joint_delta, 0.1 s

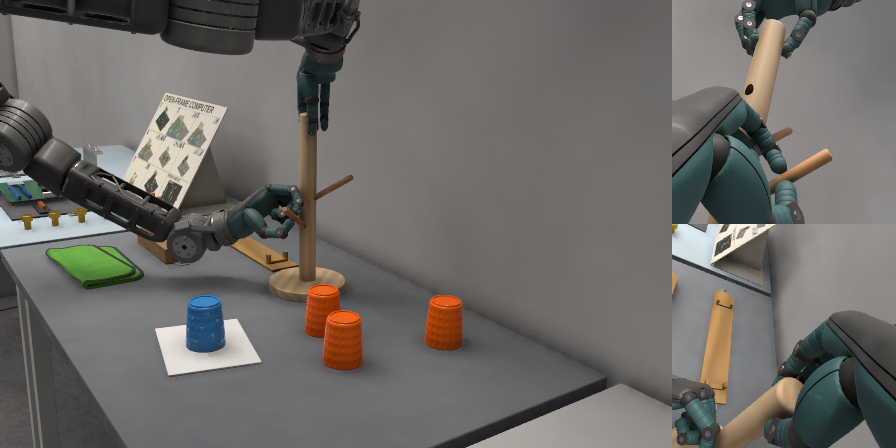R joints 81 31 -81 72 98 -58 -29, 651 -80 1097, 0 1 -100, 43 90 1, 21, tips 14 30 124, 22 67 125, 4 63 124, -12 62 121. L joints 34 2 -59 40 24 48 48, 615 -107 944, 39 -91 -16, -59 -11 -80, 3, tips 18 -33 107, 19 -57 108, 7 -45 64, -10 -41 57. Torso joints 453. Base. Camera 7 -1094 1262, 55 79 -27, 82 -57 2

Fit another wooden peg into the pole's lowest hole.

R499500500501500500500485t503522492i499482494m501494498r500501500 L501500499499500500502521t498516500i497481500m500499504r500501505 B500500500
